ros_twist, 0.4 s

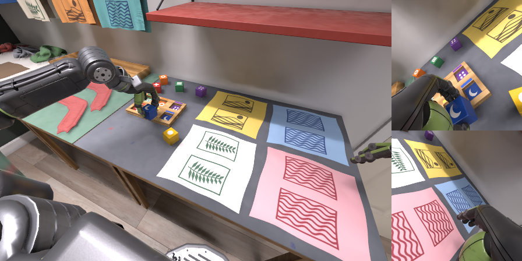R 382 -241 130, -1 0 -100, 91 42 -1, 96, tips 15 -12 123, 21 106 124, 4 106 125, -13 107 122, -28 104 102. L 431 380 79, -1 0 -100, -100 8 1, 35, tips 15 -20 124, 23 -70 125, 6 -70 125, -10 -42 56, -22 -41 51. Base. Head 25 45. Camera 94 35 425, 64 30 -71, 42 -91 0

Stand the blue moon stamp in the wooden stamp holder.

right_twist: {linear: {x: 0.002, y: -0.001, z: -0.001}, angular: {x: 0.00, y: 0.00, z: 0.00}}
right_gripper: {position: 0.096}
right_thumb: {thumb_x: 0.000, thumb_y: 0.000, thumb_z: 0.000}
right_index: {index_x: 0.000, index_y: 0.000, index_z: 0.000}
right_middle: {middle_x: 0.000, middle_y: 0.000, middle_z: 0.000}
right_ring: {ring_x: 0.000, ring_y: 0.000, ring_z: 0.000}
right_little: {little_x: 0.000, little_y: 0.000, little_z: 0.000}
left_twist: {linear: {x: 0.115, y: -0.063, z: -0.029}, angular: {x: 0.00, y: -0.02, z: 0.14}}
left_gripper: {position: 0.020}
left_thumb: {thumb_x: 0.000, thumb_y: 0.000, thumb_z: 0.000}
left_index: {index_x: 0.000, index_y: 0.000, index_z: 0.000}
left_middle: {middle_x: 0.000, middle_y: 0.000, middle_z: 0.000}
left_ring: {ring_x: 0.000, ring_y: 0.000, ring_z: 0.000}
left_little: {little_x: 0.000, little_y: 0.000, little_z: 0.000}
cmd_vel: {linear: {x: 0.000, y: 0.000}, angular: {z: 0.000}}
head: {pan: 0.00, tilt: 0.00}
